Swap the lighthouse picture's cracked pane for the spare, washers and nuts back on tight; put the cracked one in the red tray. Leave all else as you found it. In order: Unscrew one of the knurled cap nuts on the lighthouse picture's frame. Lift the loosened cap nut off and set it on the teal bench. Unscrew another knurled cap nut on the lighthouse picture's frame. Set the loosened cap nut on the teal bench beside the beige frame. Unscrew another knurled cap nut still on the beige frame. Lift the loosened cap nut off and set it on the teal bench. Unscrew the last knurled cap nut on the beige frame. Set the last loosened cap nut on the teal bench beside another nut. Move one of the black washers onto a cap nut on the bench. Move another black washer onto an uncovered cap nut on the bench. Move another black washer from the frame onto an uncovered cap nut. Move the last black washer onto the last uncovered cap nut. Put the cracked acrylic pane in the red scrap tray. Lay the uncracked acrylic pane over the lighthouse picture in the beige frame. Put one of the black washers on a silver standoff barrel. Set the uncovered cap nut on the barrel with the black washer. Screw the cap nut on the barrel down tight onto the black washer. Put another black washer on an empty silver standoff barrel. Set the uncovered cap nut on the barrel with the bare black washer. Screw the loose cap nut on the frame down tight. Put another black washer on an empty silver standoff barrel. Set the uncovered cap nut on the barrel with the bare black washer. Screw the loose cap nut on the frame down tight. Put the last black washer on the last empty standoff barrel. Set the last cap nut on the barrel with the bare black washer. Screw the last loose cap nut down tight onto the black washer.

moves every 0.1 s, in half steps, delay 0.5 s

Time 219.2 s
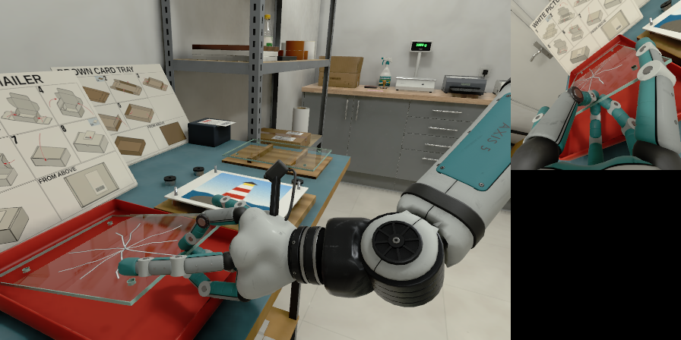C520 R479560340413527541525596488002t500496644i590471645m507509644r493509644l410471644e611491357

R501502502485500465500t500528473r499475485
R501506502483500466500t500528474m500474484
R501508502482500464500t500515489m498486492r501486493
R501510502482500464500t500499500m500499499r500499499
R501512502483500466500t500498501r500498499
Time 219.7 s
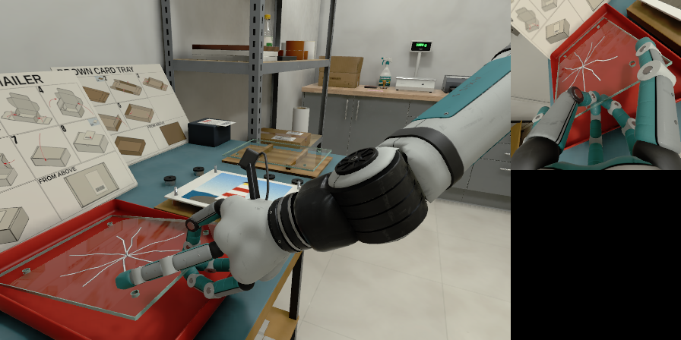C520 R480563340426557535552582476003t500497643i590471645m507510645r492510645l410471644e612489360

R503512501483500466500
R503514501484500468500m500494498
R503514501487500473500t500497502i502499499m500494497r500494497l498500499
R503514501490500480500t500496502m500493496r500493496
R504510500t500495502m500491495r500491495
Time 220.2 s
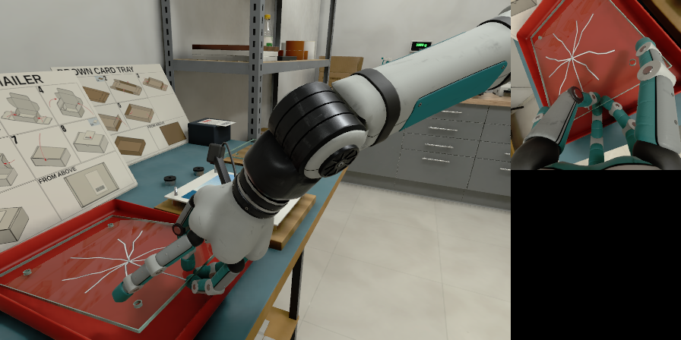C520 R480567340448582525574558465009t500498641i590471645m507516647r492516647l410471644e606494362

Rm500494496r500493496
Rt500500499m500498498r500497498
Rr500500499
Rt500501500m500502501r500502501
Rt500496502i510497494m501503502r500503502l491497495
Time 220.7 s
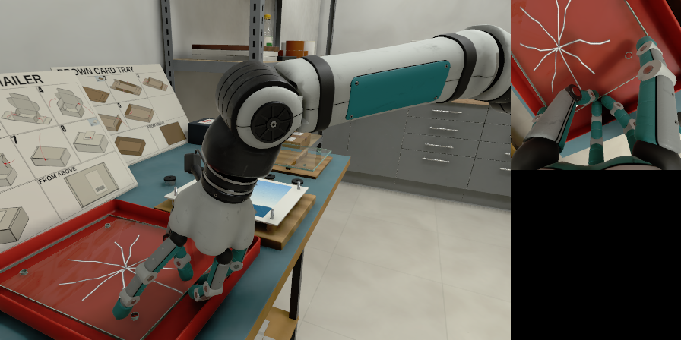C520 R480571340469594515585535460010t500494643i591471645m509513646r491513646l409471644e597505363

Rt500494503i513496492m500503503r500502503l486495491
R503496501i512496492l487495492
Rt500497501i508497494m500502502l493497495
R503496501l497499498
hold
Rt500498500m501502500r500501499
R504498500t500494501i502499498m503504500r497504500l497499498
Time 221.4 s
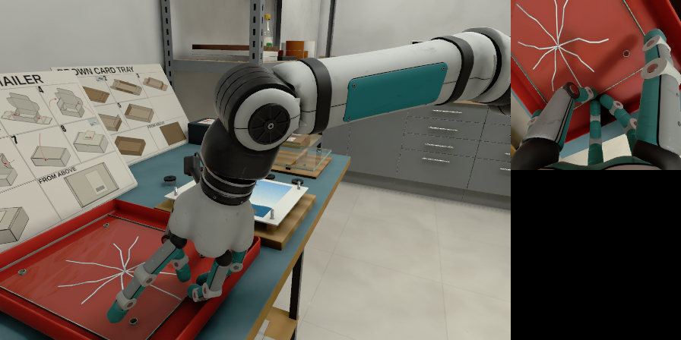C520 R480571340469594515585535460012t500489645i601468639m509512645r490512646l399467638e596506364

R506498499t500491501i504499497m505506500r496506500l495499496
R508498498i505498496m505508501r496506501l495498496
R508498498i504499496m505508501r497505501l496499497
R509498500m504507502r498504501
R509500500i501500499m504506501l499500499
R506500499i502499498m503506502r500501500
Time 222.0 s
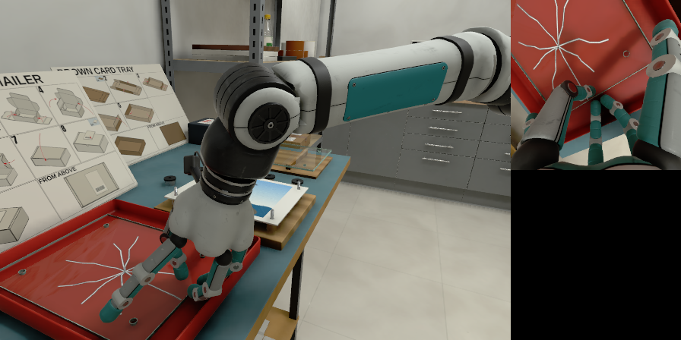C520 R480571340469594515585535460016t500485645i607465634m509513646r490513646l393465634e596506364

Ri502499498r500499500
Ri504499496l498499498
hold
R504498500
R504486500i503499497m501505502l499500499
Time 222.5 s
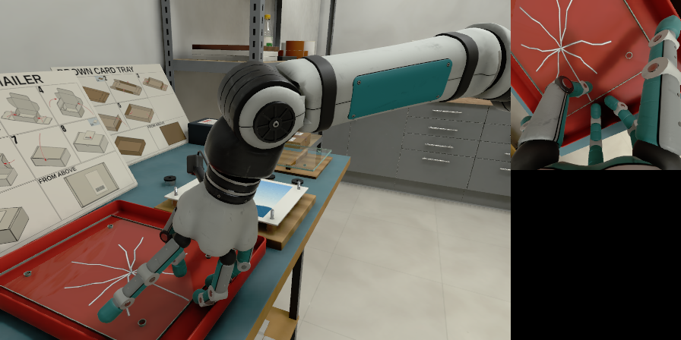C520 R481570339469594515585534460030t500478646i609465633m514518646r486519647l388464630e597504364

R503470501m500504502
R503462501m499501501
R503458501m498496499
R503442501l498499498
R508426507t500501501m498495499r502499500l498499498
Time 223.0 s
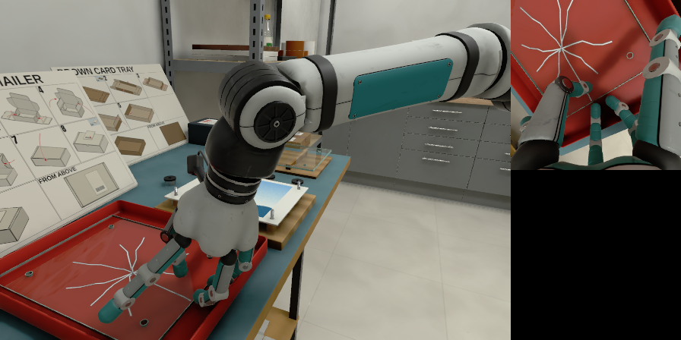C520 R481570339469594515585534460031t500478646i610465632m515520647r486518647l387463629e597504363

R522434532502500504500t500504500m497494499r504496500
R538450555503500505500t500505500m497495499
R550470571504500507500t500503499m498498499r502498499
R556488578504500509500t500511494i501499499m494492495r506492494l502501502
R561498584504500509500t500501500i503499497m499498500r501499500l501500500
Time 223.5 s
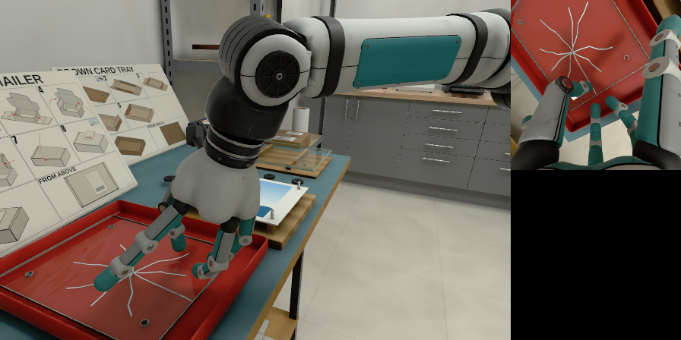C520 R482558339469594515585535460031t500478646i610465632m514520647r486518647l388464630e598504364

R564498591505500511500t500505498i502499498m497495498r503495498l501500501
R565498593505502511500t500510495i498501501m494492495r506491495l504501503
R566498595505502511500t500497502i502499498m501502502r498502502l499500499
R566498595504500509500i504499496r497505503
R566498595506500508500i503499497
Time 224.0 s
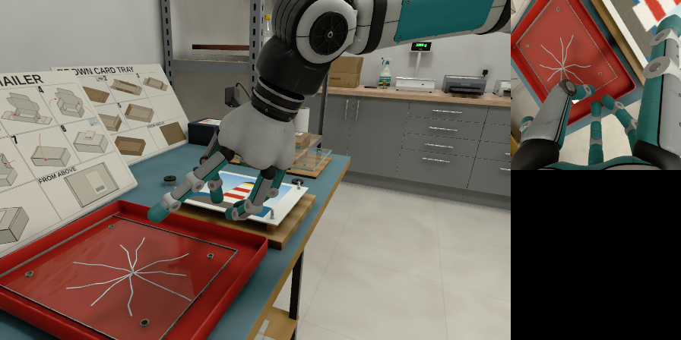C520 R493549356463591517583541462013t500487643i610464632m509512644r492512644l388464630e612485372

R566498595507502510500i504499496
R565500593505502511500i503499497
R551498573504500507500i502499498
R526498534i502499498
Ri503499497
